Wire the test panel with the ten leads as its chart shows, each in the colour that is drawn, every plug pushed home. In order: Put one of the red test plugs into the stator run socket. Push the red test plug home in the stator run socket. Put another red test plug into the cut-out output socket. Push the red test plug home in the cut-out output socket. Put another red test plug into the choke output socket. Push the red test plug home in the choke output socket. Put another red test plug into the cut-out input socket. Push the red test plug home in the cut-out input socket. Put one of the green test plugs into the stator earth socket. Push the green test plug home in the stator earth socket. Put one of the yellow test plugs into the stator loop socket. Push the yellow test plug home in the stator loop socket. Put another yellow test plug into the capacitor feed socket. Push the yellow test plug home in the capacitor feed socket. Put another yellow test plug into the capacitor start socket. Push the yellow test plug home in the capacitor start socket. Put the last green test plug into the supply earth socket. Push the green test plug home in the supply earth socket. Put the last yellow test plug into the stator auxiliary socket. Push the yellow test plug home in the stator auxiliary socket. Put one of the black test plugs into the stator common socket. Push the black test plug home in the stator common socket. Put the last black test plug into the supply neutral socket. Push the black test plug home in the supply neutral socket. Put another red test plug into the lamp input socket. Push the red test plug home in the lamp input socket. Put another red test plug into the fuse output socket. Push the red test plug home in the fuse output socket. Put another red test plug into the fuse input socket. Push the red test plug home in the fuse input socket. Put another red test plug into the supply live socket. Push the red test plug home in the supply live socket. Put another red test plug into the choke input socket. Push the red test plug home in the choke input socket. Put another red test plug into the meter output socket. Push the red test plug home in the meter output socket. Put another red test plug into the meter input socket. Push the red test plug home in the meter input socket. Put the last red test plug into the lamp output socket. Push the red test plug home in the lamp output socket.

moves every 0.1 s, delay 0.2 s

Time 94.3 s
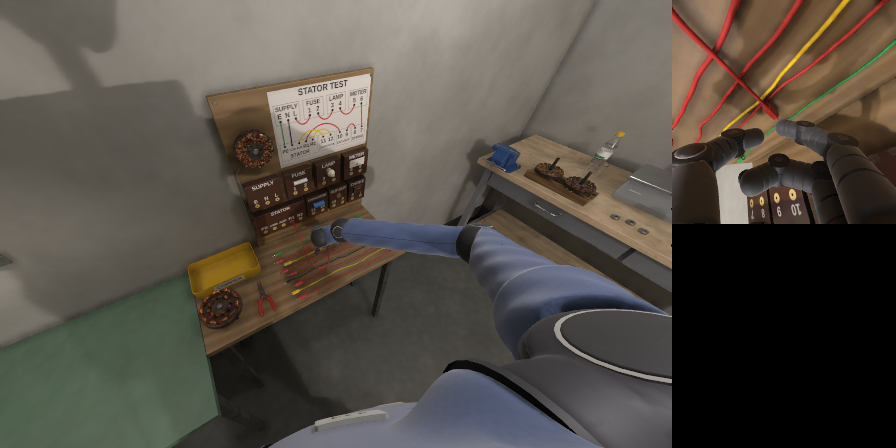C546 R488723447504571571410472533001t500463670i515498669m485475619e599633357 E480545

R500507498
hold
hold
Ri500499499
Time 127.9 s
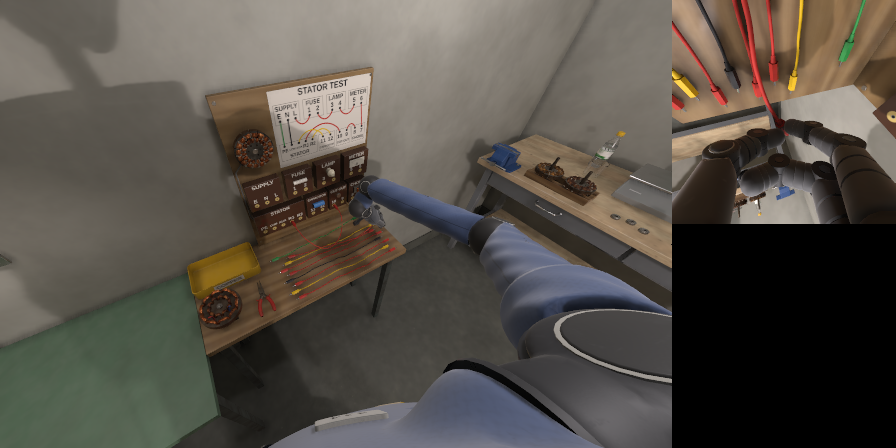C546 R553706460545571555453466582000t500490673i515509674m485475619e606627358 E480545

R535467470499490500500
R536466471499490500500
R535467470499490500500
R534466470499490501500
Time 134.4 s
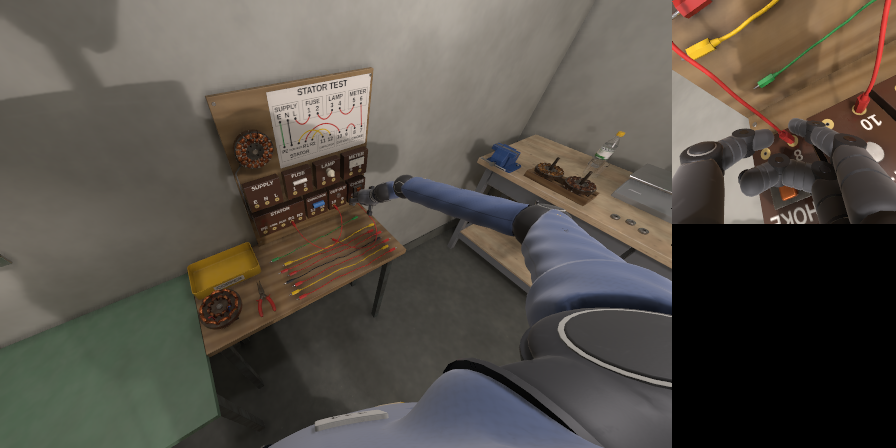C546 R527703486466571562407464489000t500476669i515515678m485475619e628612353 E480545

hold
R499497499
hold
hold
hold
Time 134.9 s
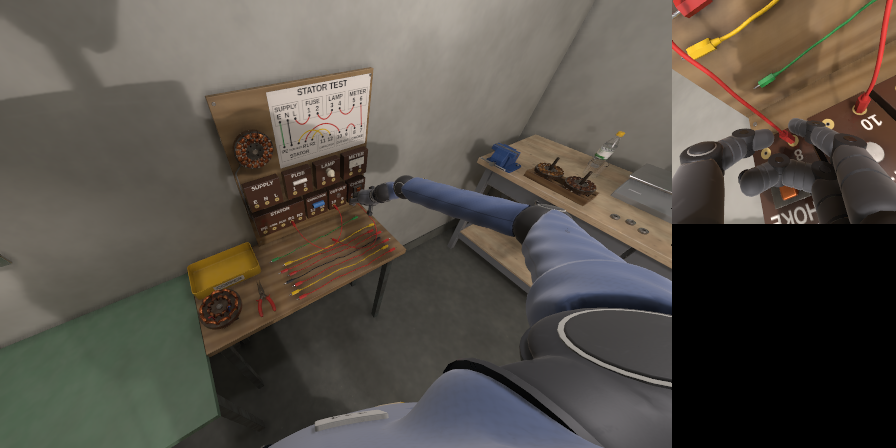C546 R527703486466571562407464489000t500476669i515515678m485475619e628612353 E480545

Rt500513499i500486493
hold
Rt500511500i500488494
Rt500506500i500494497
Rt500508496i500490494
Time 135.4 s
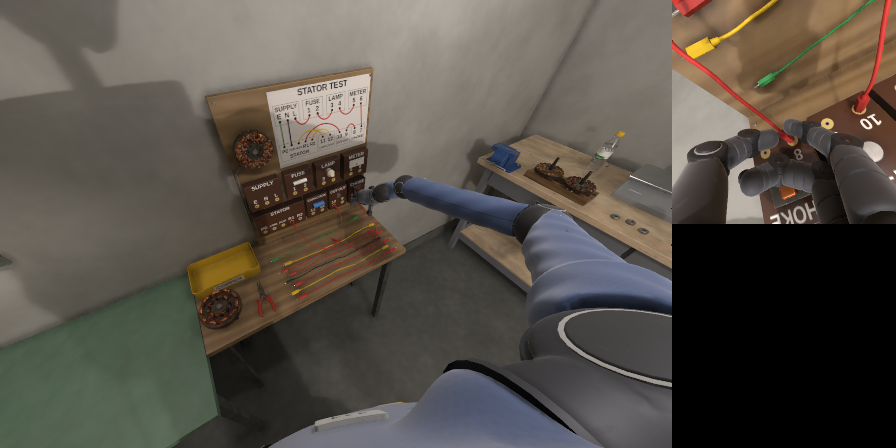C546 R527703486466571562407464489000t500485668i515505673m485475619e628612353 E480545

Rt500509494i500486491
Rt500508495i500483490
Rt500507495i500483490
Rt500508495i500483490
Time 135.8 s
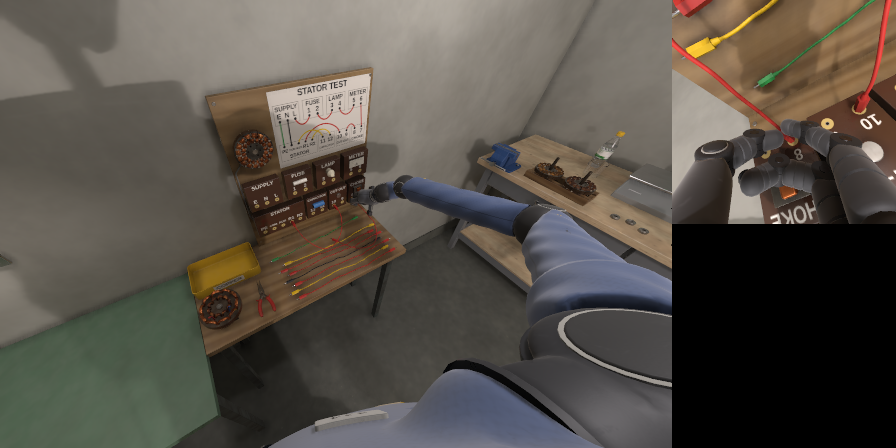C546 R527703486466571562407464489000t500488668i515504672m485475619e628612353 E480545

hold
hold
hold
R498497500
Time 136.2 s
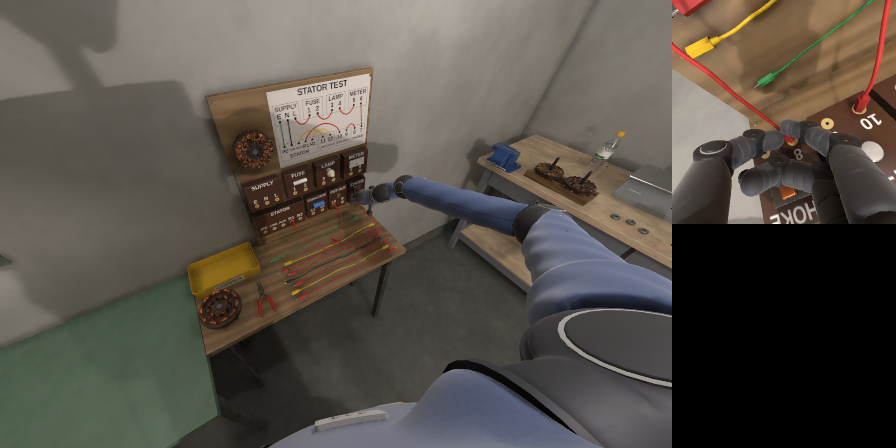C546 R527703486466571562407464489000t500488667i515504672m485475619e628612353 E480545

R497497503
R495497505
R494497506t500502501i500495498
R493496507t500505499i500493497
R493496508t500509497i500491496
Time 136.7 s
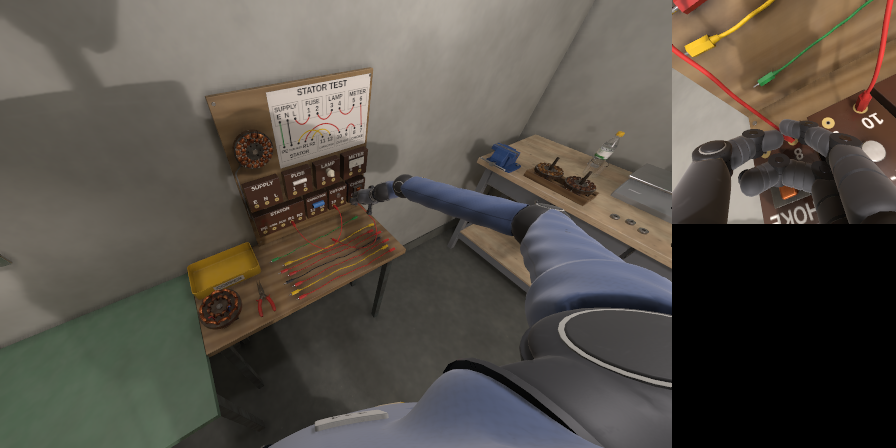C546 R526703487466571562407464489000t500487667i515503671m485475619e626612355 E480545

Rt500513494i500489495
R495498507t500516492i500487495
R496500505t500517491i500486494
R496500505
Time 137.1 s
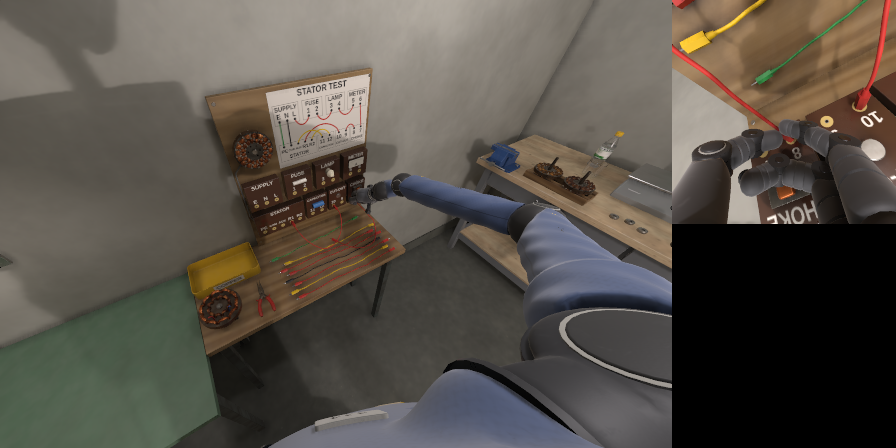C546 R525702489466571561407464489000t500487668i515503672m485475619e625612356 E480545

R496499505
R495497505
R496497503
R497497501
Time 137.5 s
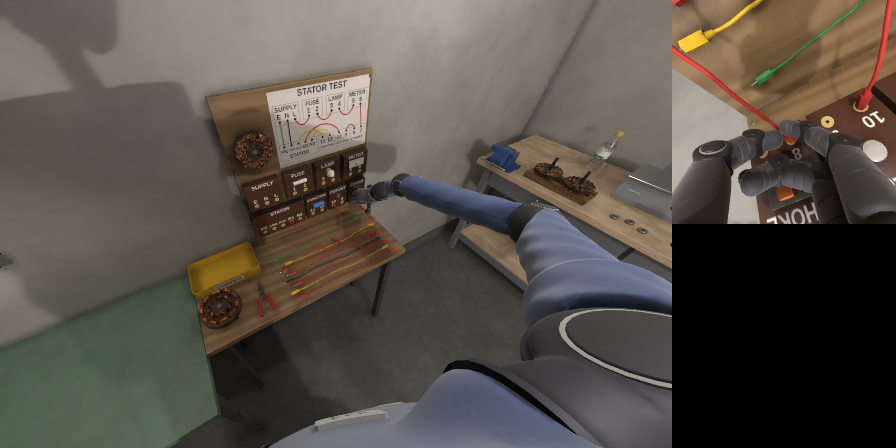C546 R525703489466571561407465490000t500488667i515503672m485475619e624613356 E480545

R498498500
R498498500
hold
R498497500
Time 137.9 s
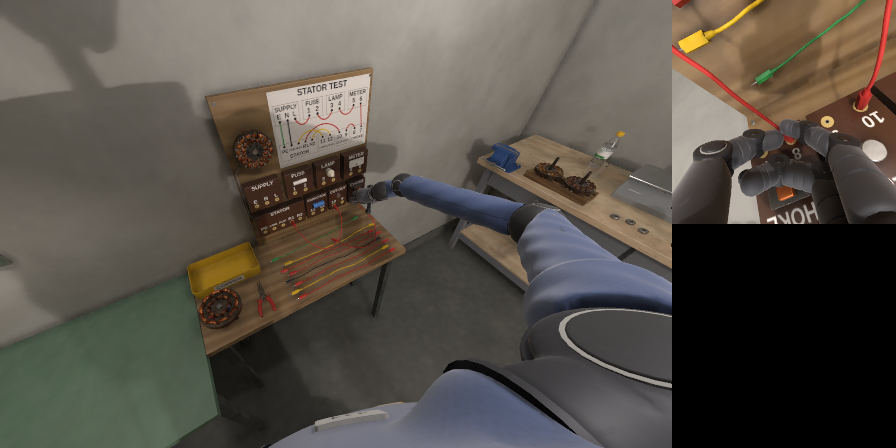C546 R525703488466571562407465490000t500488667i515504672m485475619e625612355 E480545

hold
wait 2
Rt500489501i500506504
Rt500484503i500508505
Rt500487500i500509505
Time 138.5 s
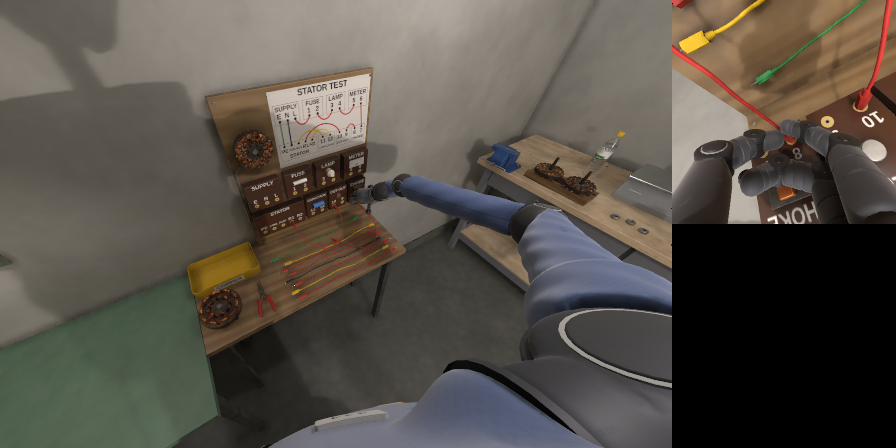C546 R526703488466571562407464490000t500489667i515504673m485475619e626612355 E480545

Rt500487500i500510505
Rt500489501
Rt500494502i500498500
Ri500495498
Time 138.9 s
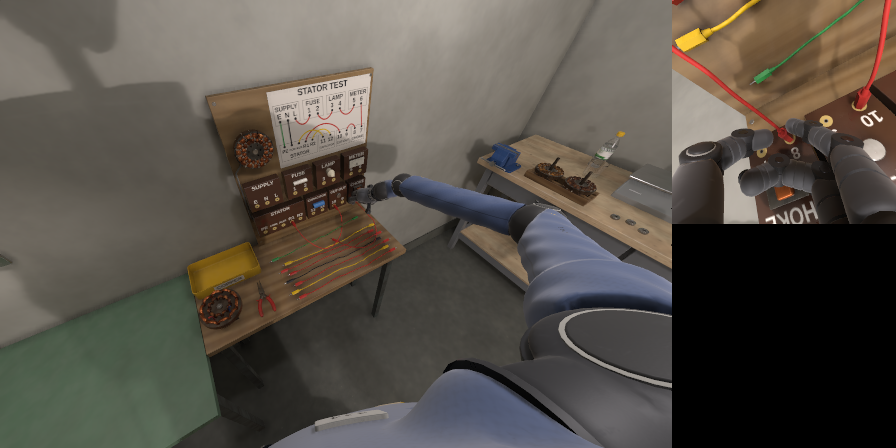C546 R525703488466571562407464489000t500474668i515513678m485475619e626612355 E480545

Rt500501500i500494497
hold
Ri500495498
Ri500494498
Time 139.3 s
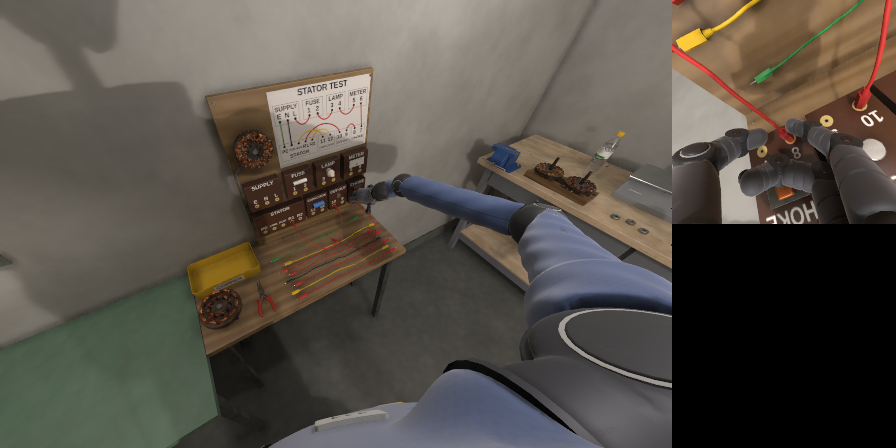C546 R525703488466571562407464489002t500468670i515510677m485475619e626612355 E480545

Ri500493498
R500497498i500493498
R503490493
R508483486500499500500i500496498
R515481474500495500500i500500499
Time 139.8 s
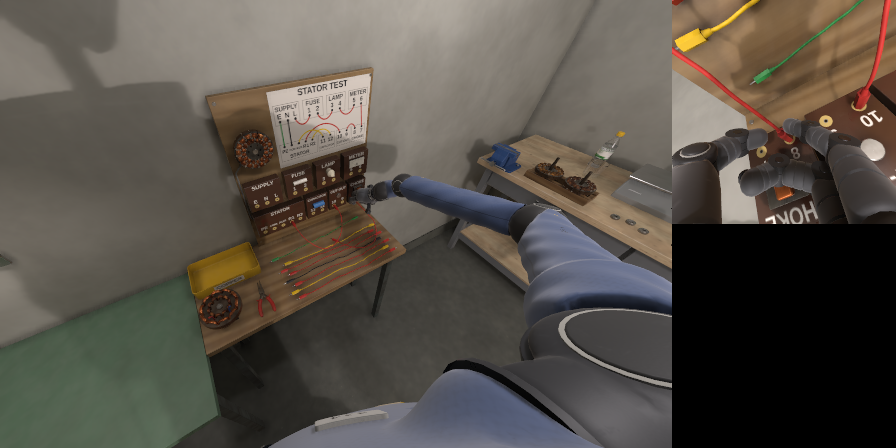C546 R525702487466571562407464489000t500468670i515506676m485475619e627612354 E480545

R521485462501491500500i500503501e536481481
R524491454501487499500i500504502
R522496451501484499500i500504502
R512503452502481499500
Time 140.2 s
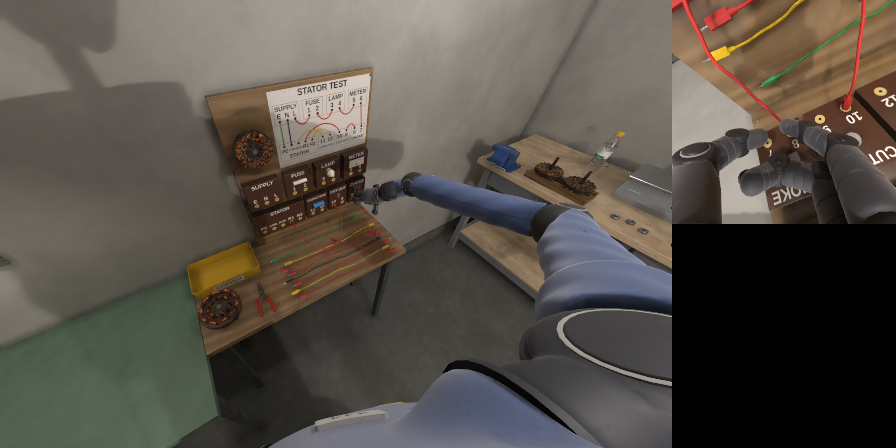C546 R532696476461570560408465481000t500468670i515505676m485475619e642604346 E480545

R500509455502480500500
R487516461502479500500
R479519467502479500500
R474523469502480500500
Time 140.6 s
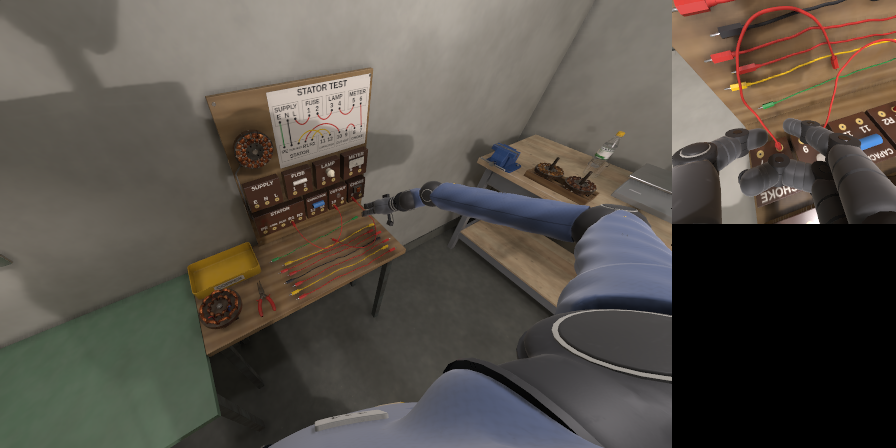C546 R535698457448569550416467457001t500468670i515508677m485475619e650600339 E480545

R472524470502480500500
R471528474502480500500
R470532479502482500500e477516515
R471535489502487500500
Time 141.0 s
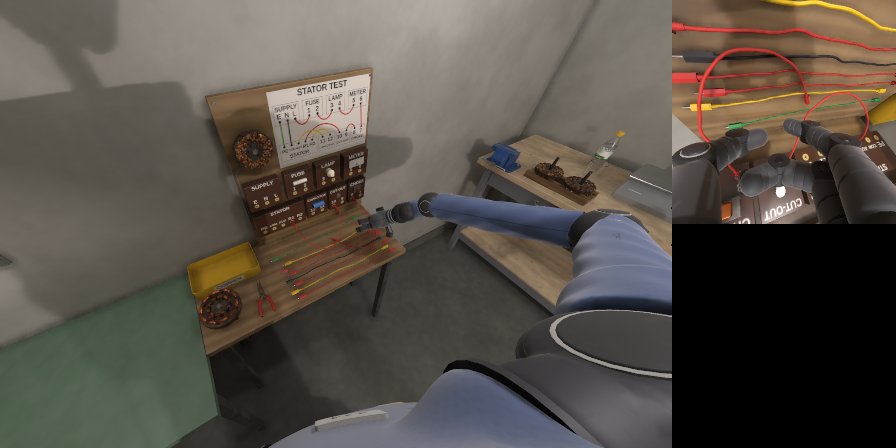C546 R526707445437568537429469436001t500468670i515508677m485475619e648604339 E480545

R471532499501492499500
R470522504500496499500
R468509507
R469501506
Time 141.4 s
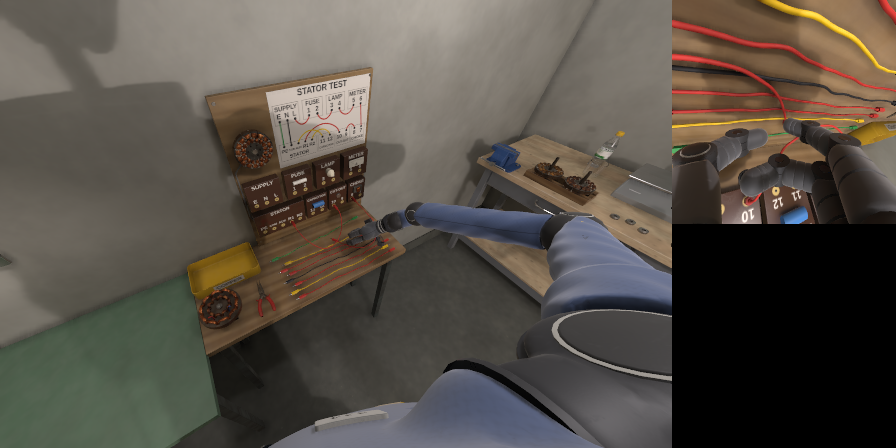C546 R514722440431568525443471423001t500468670i515508677m485475619e638611346 E480545

R473498504
R480498503
R487498502
R493498500
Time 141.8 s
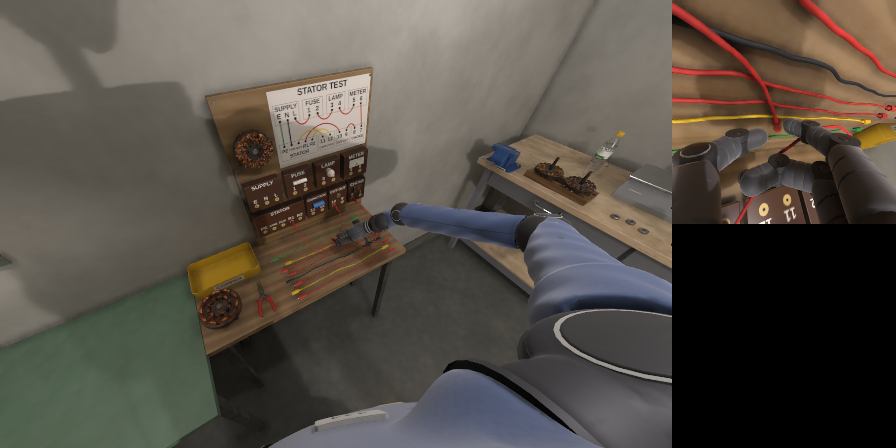C546 R501724443431568524444471422001t500468670i515508677m485475619e629616350 E480545

hold
hold
Rt500495501i500492495
hold
Ri500493495
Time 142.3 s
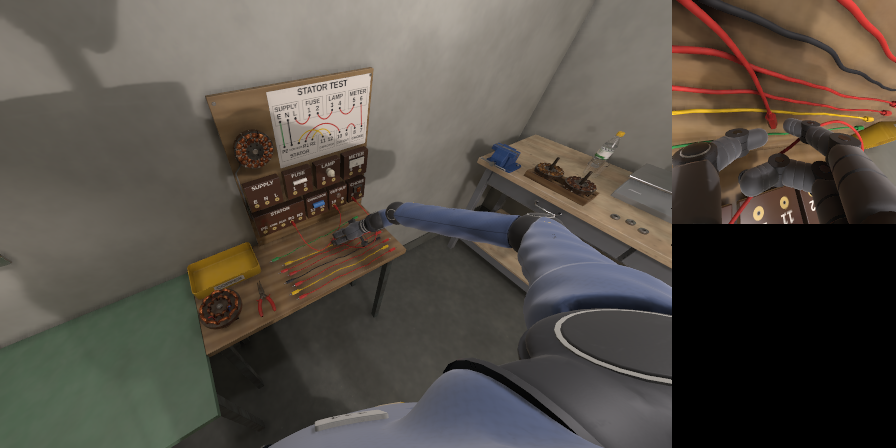C546 R498724444431568524444471422001t500468670i515508677m485475619e626617351 E480545

Ri500495495
hold
hold
hold
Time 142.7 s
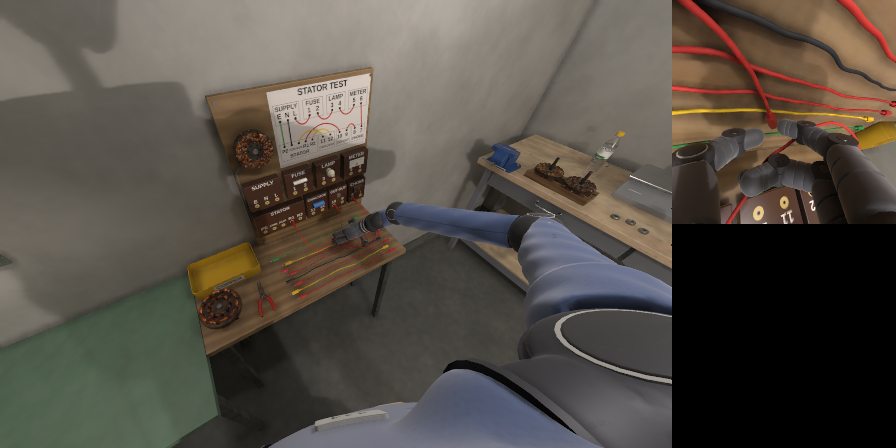C546 R498724444431568524444471422001t500463671i515500671m485475619e626617351 E480545

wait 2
R498499499500503500500
R497499499500506499500
R497500499499508498500
R498501499499509498500
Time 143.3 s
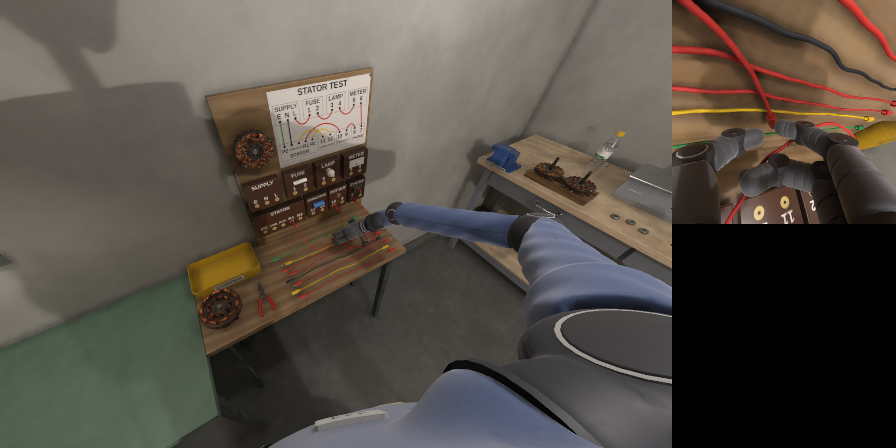C546 R498724444431568525443471423000t500463671i515498669m485475619e626617351 E480545

R498505498499506499500
R498508498500503499500
R499506500
hold
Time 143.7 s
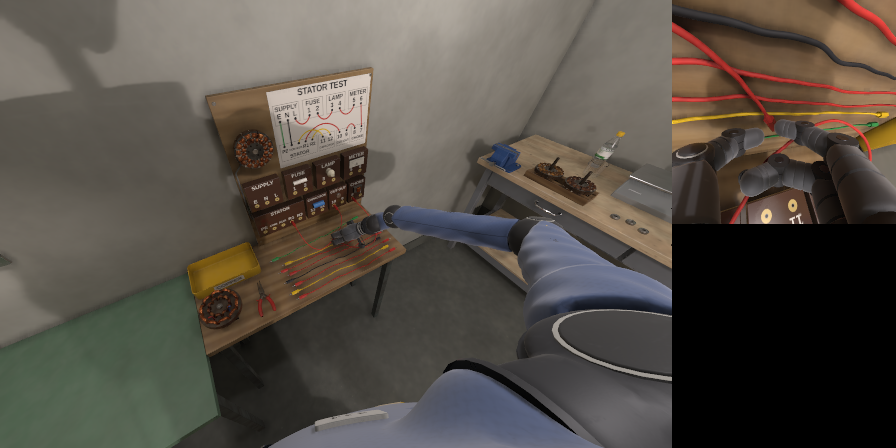C546 R497726444436570531435471430000t500463671i515498669m485475619e626619350 E480545

Rt500501497
hold
Rt500500498
Rt500512499i500501501
